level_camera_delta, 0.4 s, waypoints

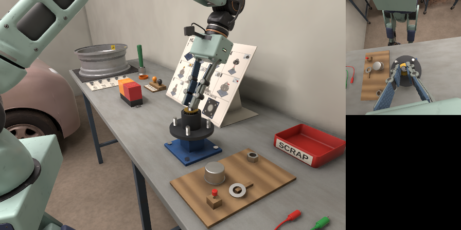R 37 252 633, -40 86 -31, -62 -1 79, 19. Camera 415, -3 42 91, 100 6 0

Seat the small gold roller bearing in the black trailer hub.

R500510500500500500500
